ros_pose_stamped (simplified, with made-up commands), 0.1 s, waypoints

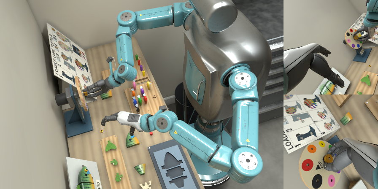R 628 -92 201, 100 5 -2, 0 -33 -94, 34, tips 15 23 124, 24 72 125, 6 72 125. L 535 186 264, 45 -25 -86, -74 43 -51, 96, tips 15 12 123, 21 -106 124, 4 -106 125. Base. Camera 550 783 1182, -13 -61 -78, -95 29 -8
right_pose: {position: {x: 0.6277, y: -0.0919, z: 0.2007}, orientation: {x: -0.593, y: 0.399, z: -0.560, w: 0.419}}
right_gripper: {position: 0.0341}
right_thumb: {thumb_x: 0.0155, thumb_y: 0.0227, thumb_z: 0.1239}
right_index: {index_x: 0.0236, index_y: 0.0718, index_z: 0.1254}
right_middle: {middle_x: 0.0060, middle_y: 0.0718, middle_z: 0.1249}
left_pose: {position: {x: 0.5354, y: 0.1860, z: 0.2639}, orientation: {x: -0.480, y: 0.835, z: -0.228, w: 0.139}}
left_gripper: {position: 0.0960}
left_thumb: {thumb_x: 0.0152, thumb_y: 0.0120, thumb_z: 0.1231}
left_index: {index_x: 0.0212, index_y: -0.1057, index_z: 0.1242}
left_middle: {middle_x: 0.0041, middle_y: -0.1062, middle_z: 0.1253}
base: {forward: 0.0000, left: 0.0000, turn_left: 0.000}

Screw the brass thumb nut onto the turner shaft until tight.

right_pose: {position: {x: 0.6277, y: -0.0919, z: 0.2011}, orientation: {x: -0.625, y: 0.343, z: -0.597, w: 0.367}}
right_gripper: {position: 0.0367}
right_thumb: {thumb_x: 0.0152, thumb_y: 0.0213, thumb_z: 0.1240}
right_index: {index_x: 0.0238, index_y: 0.0724, index_z: 0.1257}
right_middle: {middle_x: 0.0059, middle_y: 0.0723, middle_z: 0.1250}
left_pose: {position: {x: 0.5353, y: 0.1860, z: 0.2641}, orientation: {x: -0.480, y: 0.836, z: -0.226, w: 0.138}}
base: {forward: -0.0002, left: 0.0002, turn_left: 0.000}
